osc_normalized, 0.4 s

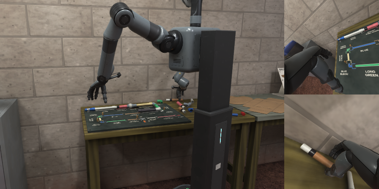R 528 -394 32, 18 -16 -97, 75 -61 24, 42, tips 17 17 124, 26 76 125, 6 75 125, -13 40 66. L 386 452 180, 0 1 -100, -99 -13 0, 96, tips 17 13 122, 29 -106 123, 6 -107 125, -18 -107 121. Base. Camera -895 1116 543, 77 -60 -23, -61 -79 0

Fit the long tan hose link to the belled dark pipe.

[0.002, 0.000, -0.093, 0.000, 0.000, 0.000, 0.43, 0.002, 0.055, -0.008, -0.003, -0.035, -0.006, 0.000, -0.029, -0.006, 0.000, 0.000, 0.000, 0.000, 0.000, 0.000, 0.000, 0.000, 0.000, -1.00, 0.000, 0.000, 0.000, 0.000, 0.000, 0.000, 0.000, 0.000, 0.000, 0.000, 0.000, 0.000, 0.000, 0.000, 0.000]
